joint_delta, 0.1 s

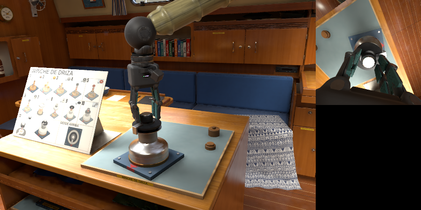R joints 118 23 52 86 -60 -68 -90, 839 -80 172, 0 0 -100, 67 74 0, 49. Torso joints 667. Base. Camera 446 522 435, 48 -82 -32, -87 -49 -5

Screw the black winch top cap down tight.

R500500500501500501500478 B500500500
